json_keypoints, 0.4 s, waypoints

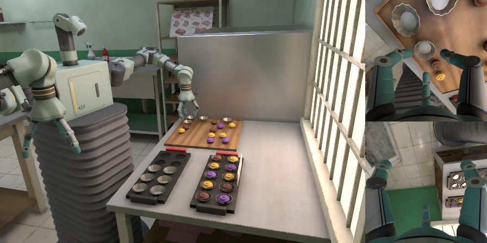R 331 -320 279, 0 0 -100, 37 93 0, 142, tips 0 -82 147, 71 41 147, -71 41 147. L 239 562 79, 0 0 -100, 96 29 0, 66, tips 0 41 147, 35 -20 147, -35 -20 147. Base. Camera 1075 -744 623, -52 78 -35, 84 54 -5
{"right": {"points": [331.3, -319.8, 399.1, 301.3, -395.3, 279.3, 360.6, -244.4, 279.0], "thumb": [0.0, -81.8, 146.7], "index": [70.7, 40.8, 146.7], "middle": [-70.7, 40.8, 146.7]}, "left": {"points": [239.2, 562.5, 198.9, 280.5, 574.6, 79.0, 198.5, 549.8, 78.9], "thumb": [0.0, 40.9, 146.6], "index": [35.2, -20.5, 146.6], "middle": [-35.4, -20.5, 146.6]}, "base": [0.0, 0.0, 0.000]}

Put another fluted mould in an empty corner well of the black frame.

{"right": {"points": [331.6, -320.0, 399.1, 301.5, -395.5, 279.2, 360.8, -244.6, 278.9]}, "left": {"points": [237.2, 570.6, 192.5, 277.9, 583.8, 72.3, 195.8, 557.6, 72.6], "thumb": [0.0, 41.2, 146.6], "index": [35.4, -20.7, 146.6], "middle": [-35.6, -20.7, 146.7]}, "base": [0.1, 0.0, 0.000]}
